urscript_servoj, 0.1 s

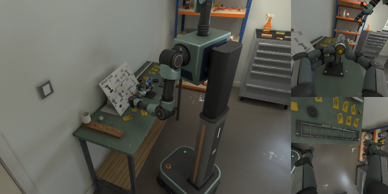R joints 7 41 123 28 -97 73, 509 -390 264, 48 -16 -86, 46 -79 40, 126, tips 0 -75 146, 12 74 147, -12 74 147. L joints -6 7 86 102 -66 -6, 472 68 157, 43 -90 0, -90 -43 9, 23, tips 0 21 129, 12 -19 131, -12 -19 131. Torso joints 792. Base. Camera -547 962 979, 62 -54 -57, -67 -74 -3
servoj([0.1208, 0.7080, 2.1423, 0.4939, -1.6918, 1.2765]) # right
rq_move(0) # right
set_thumb([0.000, -0.075, 0.146]) # right
set_index([0.012, 0.074, 0.147]) # right
set_middle([-0.012, 0.074, 0.147]) # right
servoj([-0.1104, 0.1136, 1.5033, 1.7742, -1.1433, -0.1082]) # left
rq_move(209) # left
set_thumb([0.000, 0.021, 0.129]) # left
set_index([0.012, -0.019, 0.131]) # left
set_middle([-0.012, -0.019, 0.131]) # left
set_torso([0.792])
set_base([0.000, 0.000, 0.0000])

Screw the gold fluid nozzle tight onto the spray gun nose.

servoj([-0.1203, 0.1150, 1.5283, 1.7513, -1.1391, 0.3991]) # left
rq_move(208) # left
set_middle([-0.012, -0.020, 0.131]) # left
set_base([0.000, 0.000, -0.0002])
